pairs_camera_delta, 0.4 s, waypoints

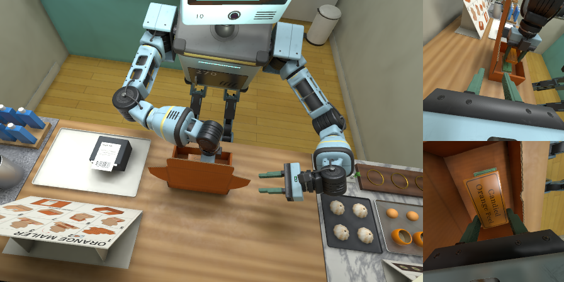R -13 84 885, -4 49 87, 10 -86 49, 56. L 170 140 756, -91 11 40, 10 -87 49, 40. Base. Camera 898, 8 -50 -86

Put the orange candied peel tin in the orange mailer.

R: position x=+0 y=+27 z=+44 rotation rx=-0.1 ry=+0.7 rz=-0.4 grip=+13 | L: position x=-1 y=+0 z=+0 rotation rx=+0.2 ry=+0.4 rz=+0.2 | base forward=+0 left=+0 turn_left=+0.0
